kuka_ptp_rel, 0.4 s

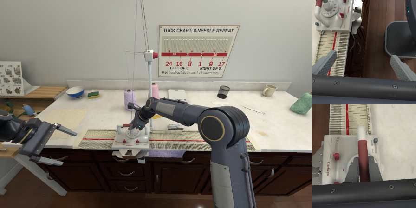R joints -30 46 -2 75 20 43 102, 544 145 1024, 15 62 -77, 98 -2 18, 17. L joints 25 2 -13 92 19 88 46, 355 368 1097, 17 -58 -80, -98 0 -20, 110. Torso joints 496. Base. Head 0 35. Camera 61 2 1527, 81 0 -58, 0 -100 0

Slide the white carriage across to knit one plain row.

R: PTP_REL {A1 5.03, A2 -4.63, A3 0.67, A4 5.06, A5 0.83, A6 0.74, A7 -5.21}
R: GRIP(0.0)
